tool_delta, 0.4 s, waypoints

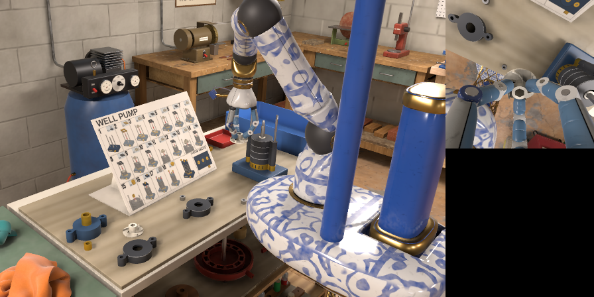R 74 511 1304, 0 100 0, 69 1 73, 21, tips 0 -18 146, 16 9 146, -16 9 146. Base. Camera 737, 2 40 92, 100 -4 0

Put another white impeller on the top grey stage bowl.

R518649426499500497485t500502499i498498499m502498499 B500500500
